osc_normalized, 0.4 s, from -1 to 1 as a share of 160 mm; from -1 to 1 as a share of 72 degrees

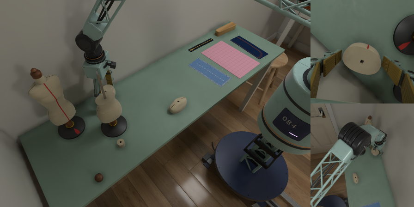R 605 -735 53, 0 0 -100, 77 64 0, 125. Camera 838 -38 858, -39 -47 -80, -77 64 0

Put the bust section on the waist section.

[0.000, 0.000, 0.000, 0.000, 0.000, 0.000, -0.03]
